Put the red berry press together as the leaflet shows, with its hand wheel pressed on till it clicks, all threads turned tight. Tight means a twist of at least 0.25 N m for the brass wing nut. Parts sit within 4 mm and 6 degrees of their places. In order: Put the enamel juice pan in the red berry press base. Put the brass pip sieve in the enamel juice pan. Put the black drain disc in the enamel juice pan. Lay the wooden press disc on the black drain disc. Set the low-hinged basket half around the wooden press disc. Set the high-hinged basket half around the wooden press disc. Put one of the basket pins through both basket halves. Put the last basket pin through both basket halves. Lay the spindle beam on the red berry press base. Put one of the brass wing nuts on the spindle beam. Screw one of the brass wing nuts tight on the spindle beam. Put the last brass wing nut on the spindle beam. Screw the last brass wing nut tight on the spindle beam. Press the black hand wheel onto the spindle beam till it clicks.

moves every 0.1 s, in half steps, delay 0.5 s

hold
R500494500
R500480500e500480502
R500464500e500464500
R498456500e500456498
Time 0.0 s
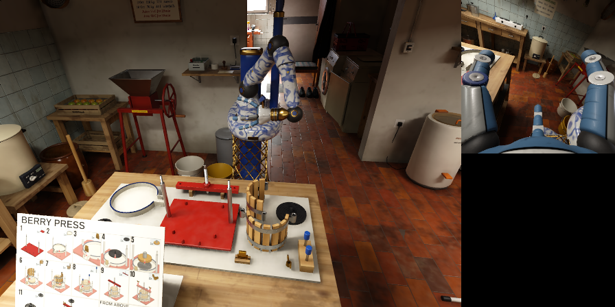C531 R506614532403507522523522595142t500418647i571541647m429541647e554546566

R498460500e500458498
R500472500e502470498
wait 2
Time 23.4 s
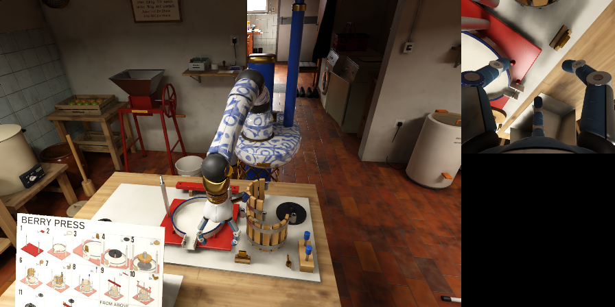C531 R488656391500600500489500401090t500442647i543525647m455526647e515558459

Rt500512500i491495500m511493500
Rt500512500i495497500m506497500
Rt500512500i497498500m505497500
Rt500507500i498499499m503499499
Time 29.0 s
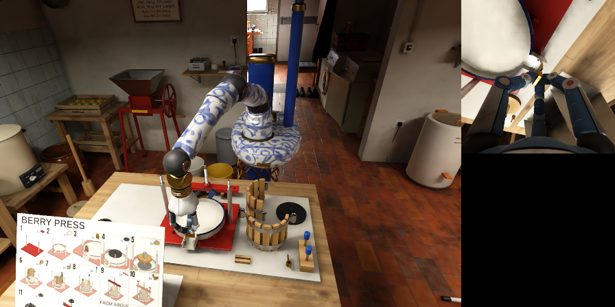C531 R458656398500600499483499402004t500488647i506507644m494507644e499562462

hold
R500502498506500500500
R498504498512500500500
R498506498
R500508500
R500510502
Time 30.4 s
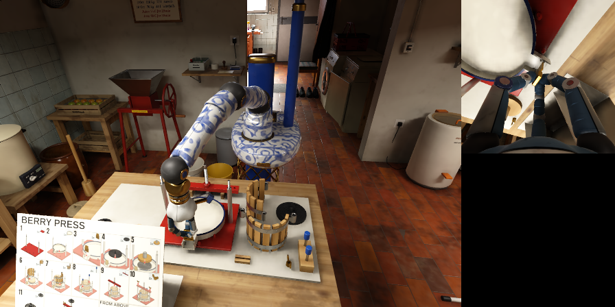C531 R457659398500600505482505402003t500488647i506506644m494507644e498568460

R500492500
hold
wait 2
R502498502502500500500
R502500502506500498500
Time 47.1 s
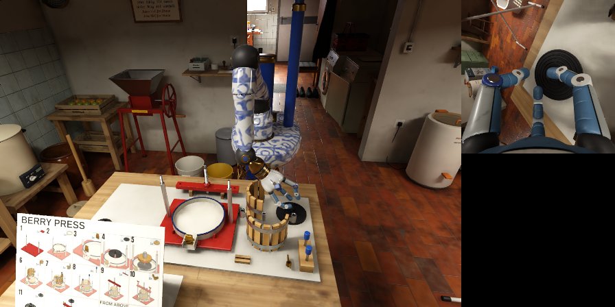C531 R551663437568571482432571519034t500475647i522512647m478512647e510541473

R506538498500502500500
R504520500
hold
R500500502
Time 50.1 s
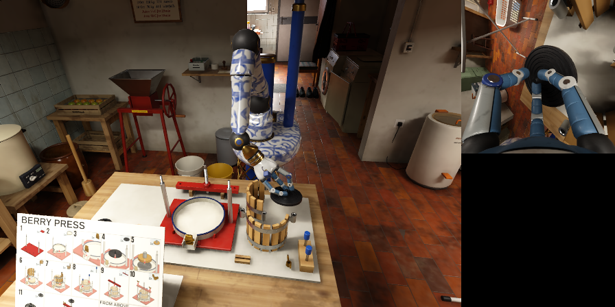C531 R542648436564571470437571533017t500475647i510501648m486504649e512529487

R396504524498544504500
R396512520498544504500
R396522512498544504500
R400530502500544504500
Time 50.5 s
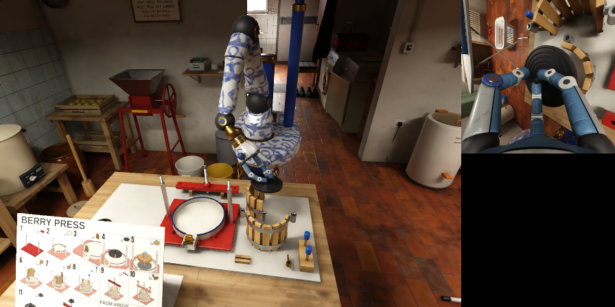C531 R523637440554570454448571548017t500475647i510501648m486504649e512522502

R404540484500542502500
R412546468500540502500
R418552454500538500500
R426556448500534498500
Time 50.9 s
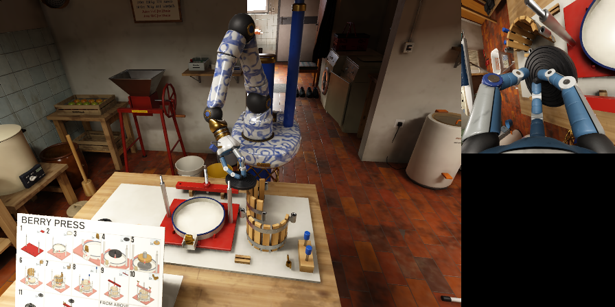C531 R501637445535570438464571561017t500475647i510501648m486504649e508521507

R434562446500530498500
R446564452500526498500
R466560468500516500500
R486554482500508500500
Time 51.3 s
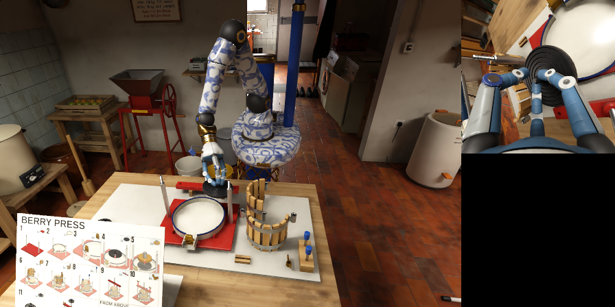C531 R480644442515571431484571569017t500475647i510501648m486504649e500526501

R498534492
hold
hold
hold
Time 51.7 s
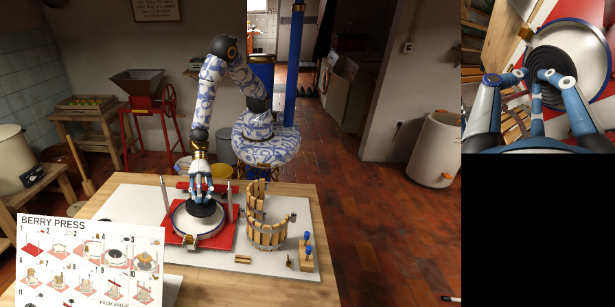C531 R465657432501571429501571571017t500475647i510501648m486505649e491537489

R500500500500500498500
R498502500500500486500
R498504500500500476500
R498506502500500482500
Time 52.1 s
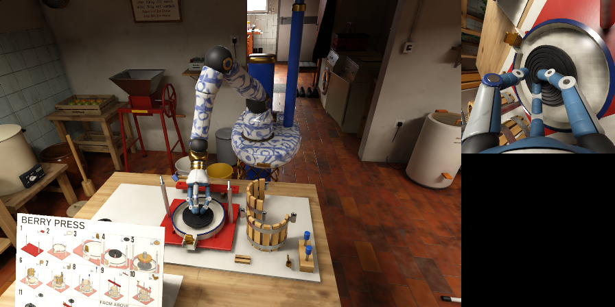C531 R463664430498571429503571571017t500475647i510501648m486505649e488543483

R498508502
R502510500500498498500
R500512500
R500510500500500500500
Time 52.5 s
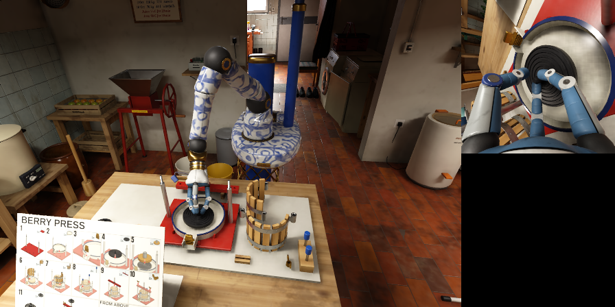C531 R463665429503571429508570571017t500475647i510501648m486505649e487543484

R500508500
R500498500
hold
hold
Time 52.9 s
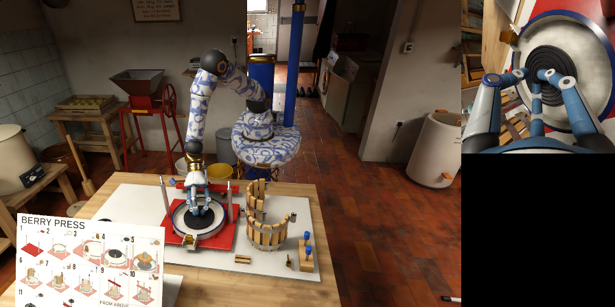C531 R463667430507570429511570571017t500475647i510501648m486505649e483546485

hold
hold
hold
Ri489498495m512497495
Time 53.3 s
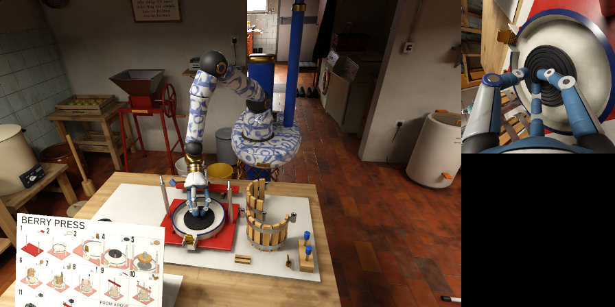C531 R463667430507570429511570571017t500475647i510500648m486504649e483547484

Ri496500499m504499499
Ri501500500m499500500
Rt500498500i501501500m499501500
Rt500497500i501501499m499501499
Rt500496500i501502499m498502499
Ri502502499m497502499
Rt500499500
Rt500502500i504504500m498503499
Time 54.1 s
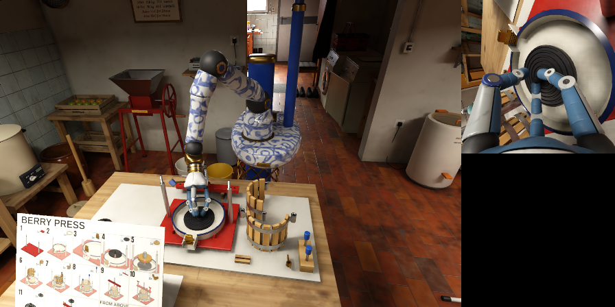C531 R463667430507571429511570571018t500475647i512501648m485504650e483546484

Rt500504500i506507500m497505499
Rt500505500i505507500m498504499
Rt500505500i503505500m499503499
Rt500504500i502505500
R500496502t500499500i505507500m497502499
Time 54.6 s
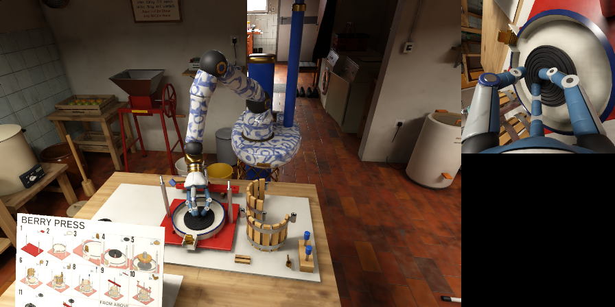C531 R463667430507570429511570571025t500471647i514502647m482506649e483546484

R500474510t500492500i512511501m493505500
R494448520t500486500i518514500m488507500
R470444540500504502500t500489500i512508500
R442456558498506502500i505502500m494504500
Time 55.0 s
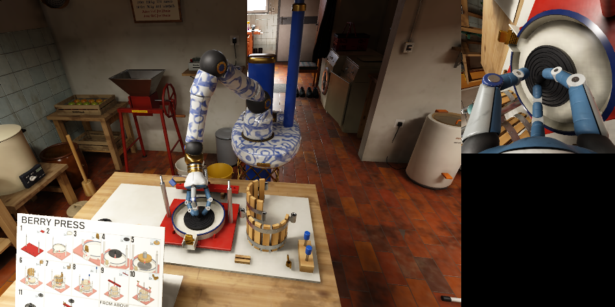C531 R463667430507570429511570571027t500476647i517507646m481510647e483546484

R424472566496506502500
R414484568498508504500
R408488556498510506500i499499500
R402490538496512506500
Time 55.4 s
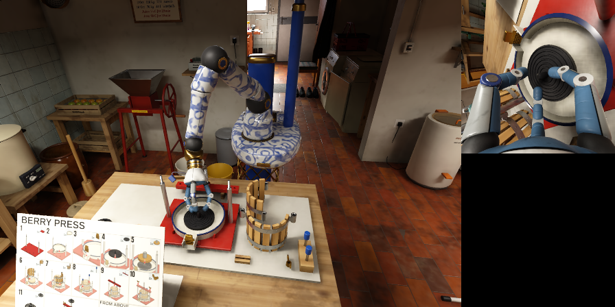C531 R462662432507570429511570571044t500470647i527516647m475514647e485542487

R400492504496512506500
R402492470496512508500
R410492442498512508500
R418494426498512508500
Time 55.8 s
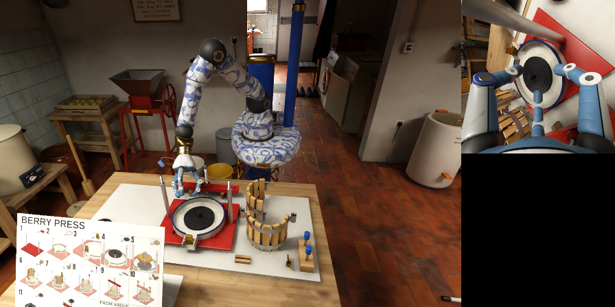C531 R448655445502569428513571569056t500464647i532519647m469518647e482538496

R428494412496512508500
R440496406496512506500
R452500404498512506500
R464508406498510506500
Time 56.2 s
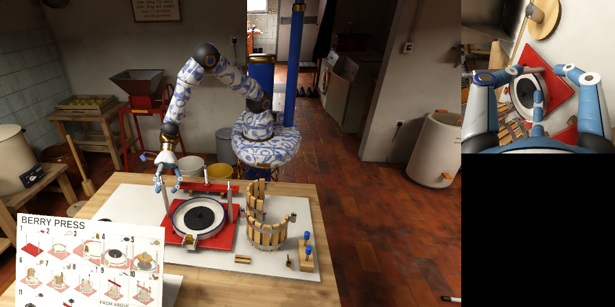C531 R427653447493567427515574566056t500464647i532518647m469518647e476543498

R478522426498506506500
R488532454498504504500
R496524478
hold
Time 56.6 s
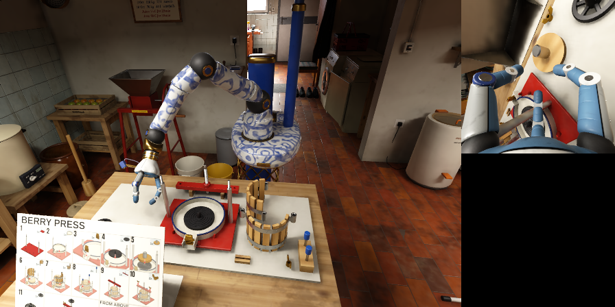C531 R411652430485566426517575564056t500464647i532518646m469518647e473550491

hold
hold
R498522490
R496542482
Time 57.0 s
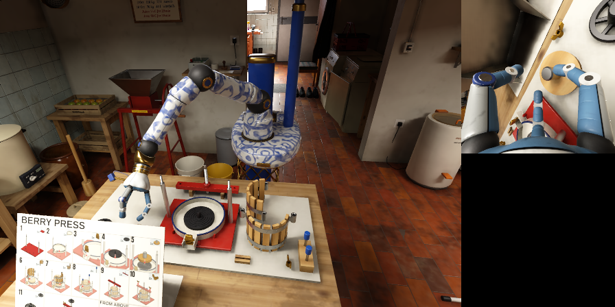C531 R405656415480565427518576562056t500464647i532518646m469518647e471559485

R494548482
R496536490
R498520496
R500508498
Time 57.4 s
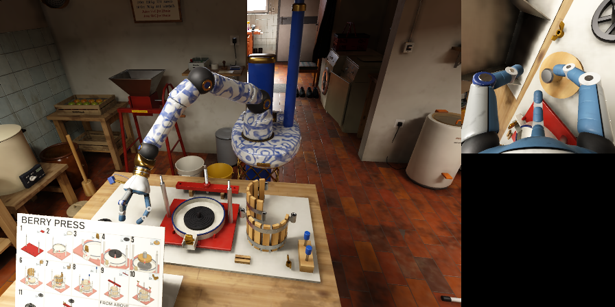C531 R405658414479564426518576562056t500464647i532518646m469518647e471560484

hold
hold
hold
hold
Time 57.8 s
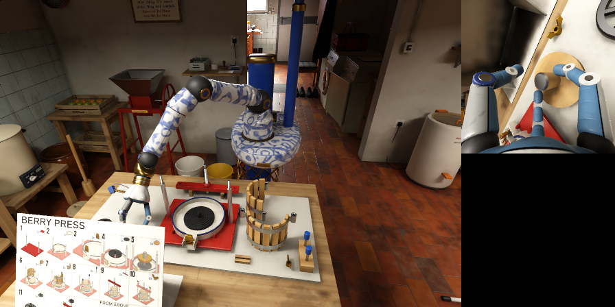C531 R404666411479564426518576562056t500464647i532518646m469518647e468567482

Ri489494502m511493501
Ri491494503m510494502
Ri490494502m511494502
Ri487492499m513493499
Ri485492497m515492497
Ri483491496m517491495
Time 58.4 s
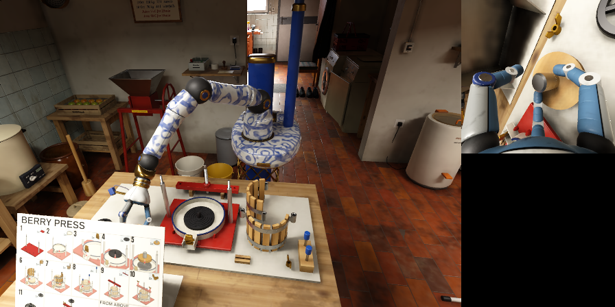C531 R404667411479564426518576562056t500464647i531518647m469518647e468568482

Ri484494495
Ri484496495m516495494
Rm516497495
Rm516498495
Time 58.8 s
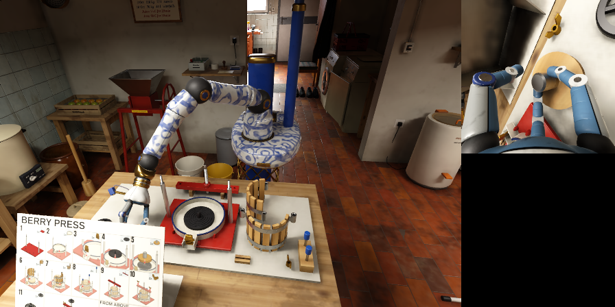C531 R404667411479564427518576562040t500464647i523512650m479511650e468568482

hold
hold
hold
hold
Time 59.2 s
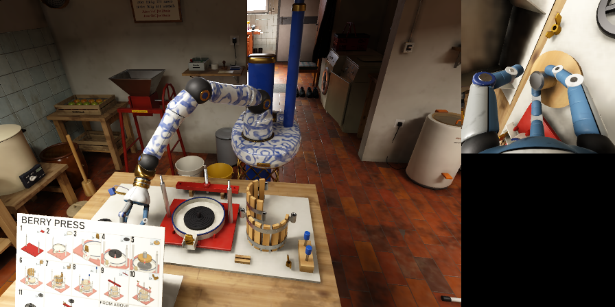C531 R404667411479564427518576562038t500464647i522509651m480507650e468568482

R500496502
hold
hold
hold
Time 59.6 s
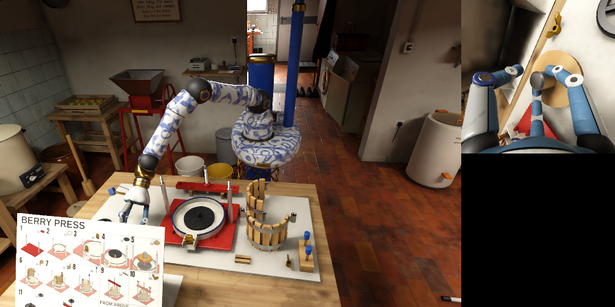C531 R404667411479564426518576562038t500464647i522509651m480508650e468568482

R506470496
R514440492e526456498
R530416482
R542408474500498500500
R556408470500496500500
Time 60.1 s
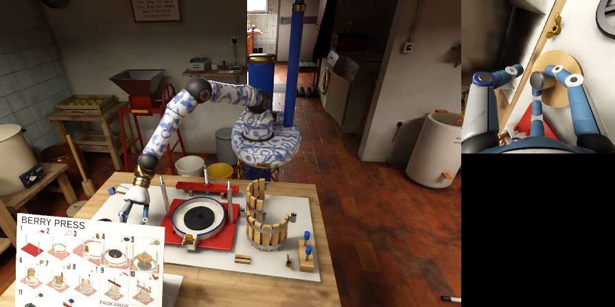C531 R404667411479564426518576562038t500464647i522509651m480508650e468568482

R566414472
R580424480500496500500
R592438490
R600458506500496498500
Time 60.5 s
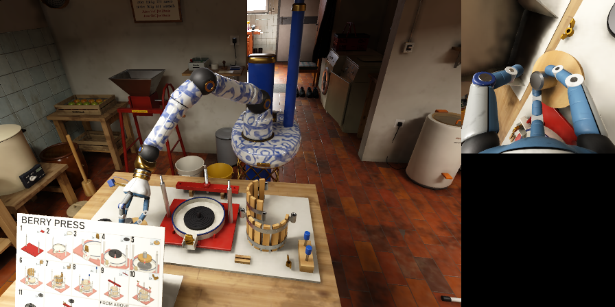C531 R408654408479564426518577562038t500464647i522509651m480508651e473560482

R604478522502496498500
R600502540502496500500
R594520556500496500500
R584534568500496500500
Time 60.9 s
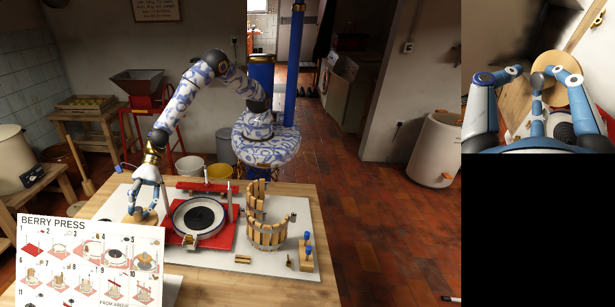C531 R423637403480564426516577562038t500464647i522509651m480508651e484545484

R576542572
R568548572502496498500
R558552566
R540554548
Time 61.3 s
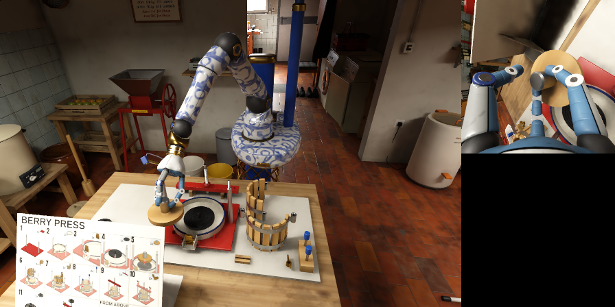C531 R444634409482564426515577563038t500464647i522509651m480508651e496534489

R522550528500498500500
R508530512
R502510504
hold
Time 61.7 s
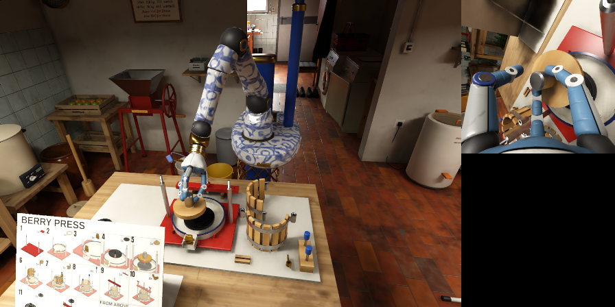C531 R460643424483564425514577563038t500464647i522509651m480508651e501530491

hold
hold
hold
R500500500
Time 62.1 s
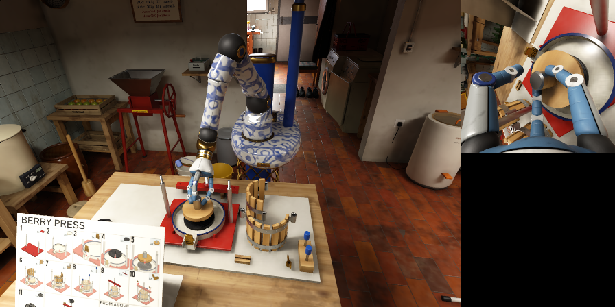C531 R464651429484564425513577563038t500464647i522509651m480508651e500534486

R500502498
R500506496
R500508498
R500510500
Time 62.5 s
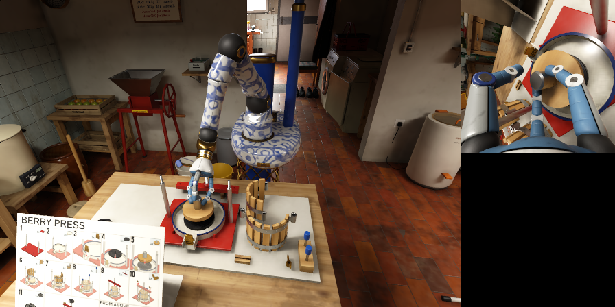C531 R464651429484564425513576563038t500464647i522509651m480508651e499534486

R500510502
R500510500
R500510500
R500510500
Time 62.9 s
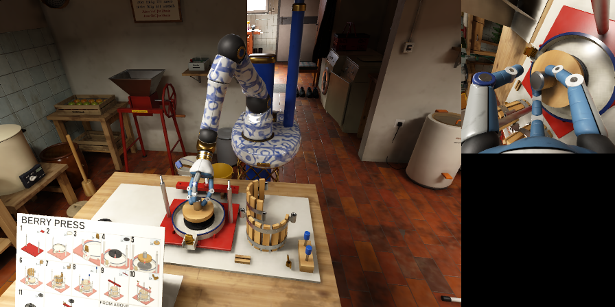C531 R464652428484564425513576563038t500464647i522509651m480508651e499535485

R500510500
R500510500
R500510500
R500512502
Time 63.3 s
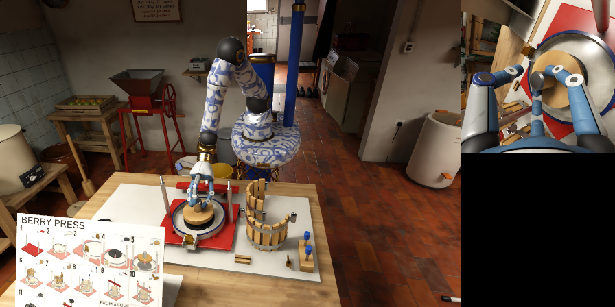C531 R464654428484564425513576563038t500464647i522509651m480508651e498537484

R500512502
R500510502
R502506500
R500498500
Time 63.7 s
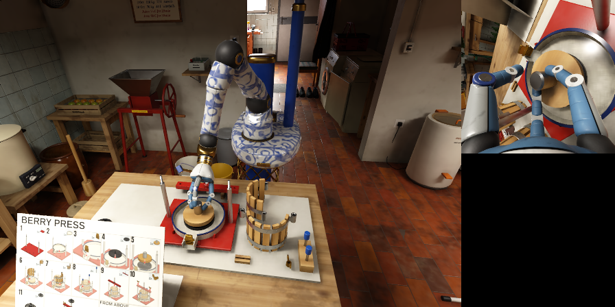C531 R464657428484564425513576563038t500464647i522509651m480508651e497539482

hold
hold
hold
hold
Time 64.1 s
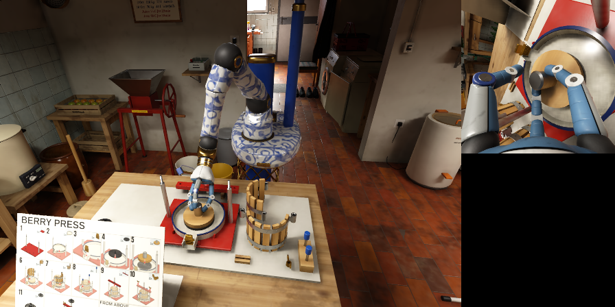C531 R464659428484564425513577563037t500464647i523508651m481507650e496541480

hold
Ri488497496m512497496
Ri495499499m505499499
Ri501500500m499500500
Rt500498500i501501500m499501500
Rt500497500i501501499m499501499
Rt500497500i501502499m499502499
Rt500495500i503503499m496503499
Rt500494500i506506497m493507497
Rt500496500i506507497m491508497
Rt500499500i504506498m494507498
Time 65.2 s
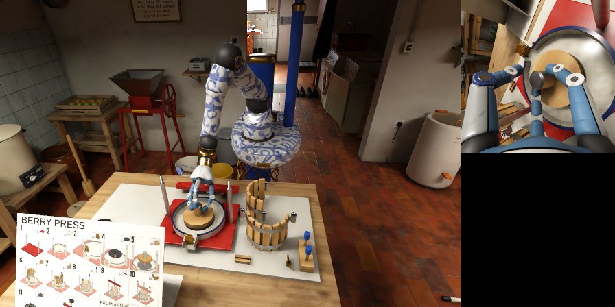C531 R464659428484564425513576563041t500463647i525508651m479508651e496540480

Rt500503500i501503499m497504499
Rt500504500i499501499
Rt500505500m501500499
Rt500505500
Rt500505500
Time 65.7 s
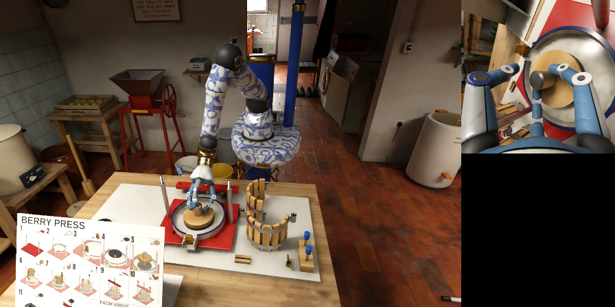C531 R464659428484564425513576563053t500457647i529513648m474513648e496540480

R502498500t500505500
R502476508
R506448516502496500500
R520438524514480496500
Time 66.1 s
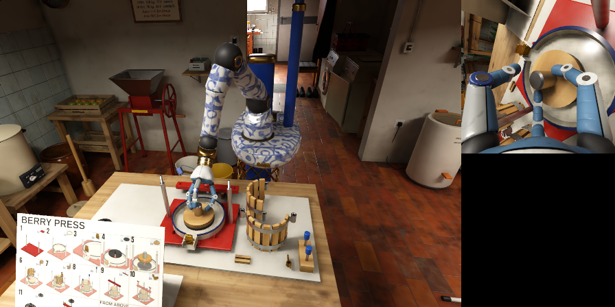C531 R464659428484564425513576563055t500460647i529516647m471517647e496540480

R534442530526462490500
R538452530532446490500
R544464526532436492500
R552476522532430494500
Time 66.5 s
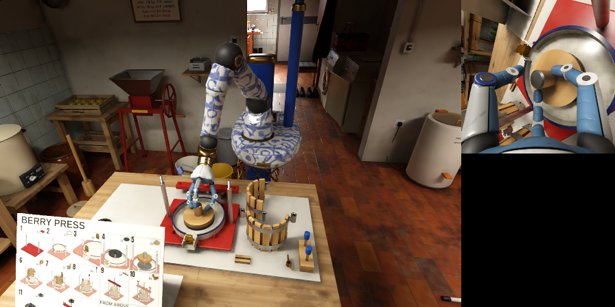C531 R464657429484565425513576563050t500466647i529516647m472516646e497539481

R560480522530424498500
R566482520526420504500
R572484514520420516500
R576486508516422528500
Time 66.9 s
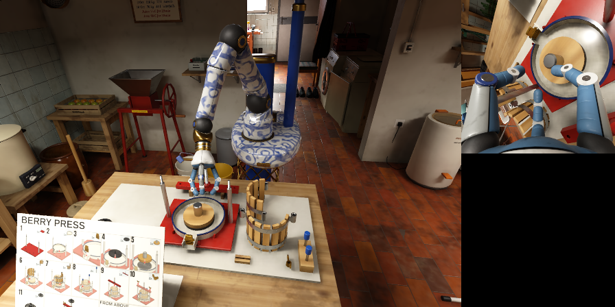C531 R471645434505575434500566575050t500467647i529516647m471516646e501527496

R578486504514426538500
R578490500514430544500
R578494498516434548500
R568504498514444544500
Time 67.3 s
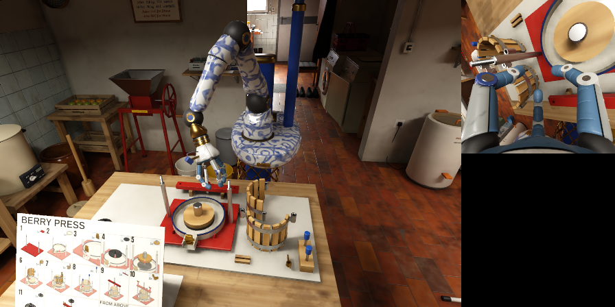C531 R484641440533586461459550576050t500467647i529516647m471516646e505526497

R548522500512460532500
R526530500508478518500
R510520500504492508500
R502506502500498502500
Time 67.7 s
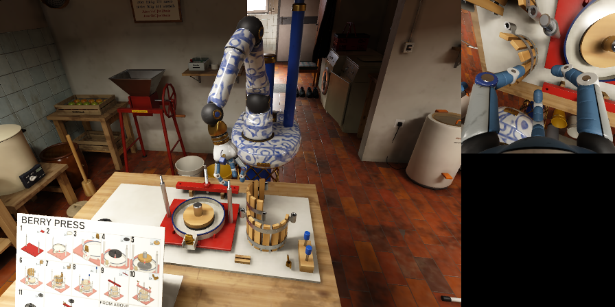C531 R500639442523596488415526546050t500467647i529516647m471517646e517522498

hold
hold
hold
hold
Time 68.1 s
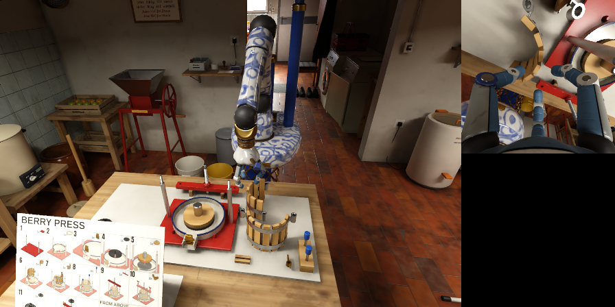C531 R510642442501600500402501518050t500467647i529516647m471517646e527522496

R500500500
hold
hold
R498524500t500502500i498499500m501499500
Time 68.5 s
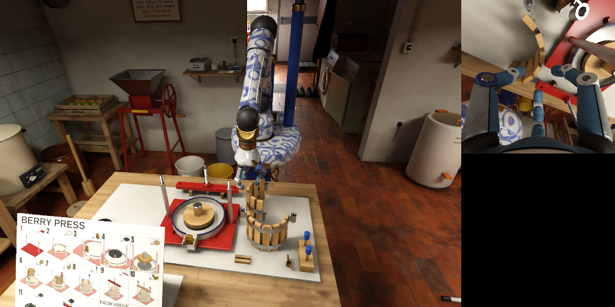C531 R510643442500600500402500517050t500467647i529516647m471517646e528522496

R498546500t500505500i495498500m504498500
R498550500t500505500
R498538500500502500500t500505500i496498500m504498500
R500522502t500505500i496497500m504498500
R500508500500500500500i496498500m503498500
R500500500t500501500i499499500m500499500
Rt500508497i491495496m509495497
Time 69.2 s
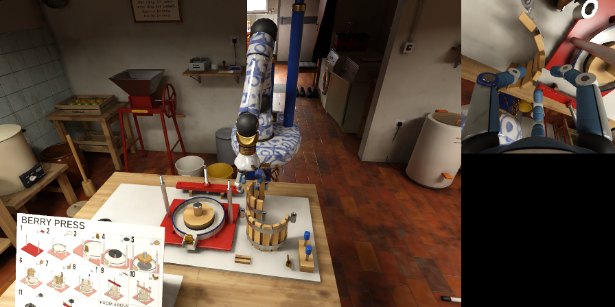C531 R510649442500600500402500518045t500470647i526515647m473515646e527524492

Rt500503500i498499500m502499500
Rt500504501i497498501m503499501
Rt500502502i499499502m501499502
Rt500504501i497498501m503498501
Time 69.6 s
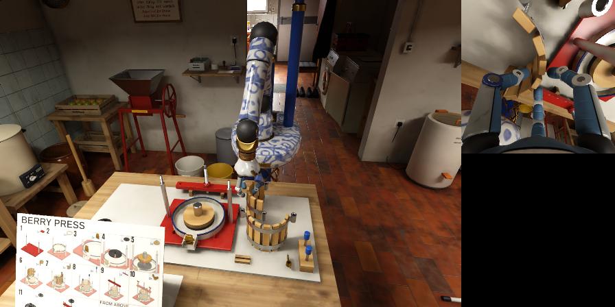C531 R510653442500600500402500518034t500475647i522513647m477513646e527526488

Rt500506500i495497500m504497500
Rt500506500i495497500m505497500
Rt500506500i495497500m505497500
Rt500501499i499499499m505497499
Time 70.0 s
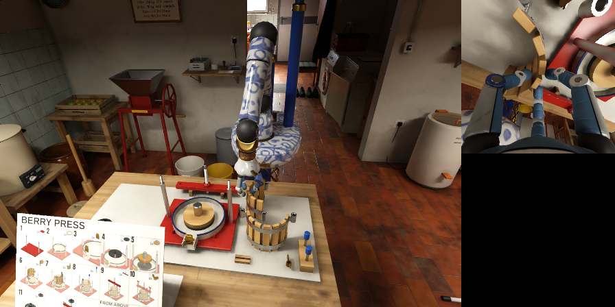C531 R510653442500600500402500518027t500480647i518511647m480511646e527526489

Rt500511495i489493494m511493494
Rt500524486i473484480m525485481
Rt500534475i463477464m535478466
Rt500535473i469477467m530478469
